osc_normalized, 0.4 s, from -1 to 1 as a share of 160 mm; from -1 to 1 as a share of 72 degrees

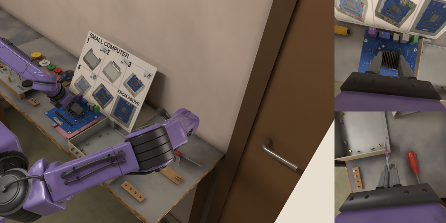R 578 -214 98, 0 42 -91, 100 0 0, 6. L 496 185 95, 50 0 -87, -1 -100 0, 43. Base. Camera -56 -701 974, 60 45 -66, 65 -75 8

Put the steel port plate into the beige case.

[0.022, 0.597, 0.001, 0.000, 0.000, 0.000, 1.00, -0.001, 0.000, 0.036, 0.000, 0.000, 0.000, 0.29, 0.000, 0.000, 0.000]
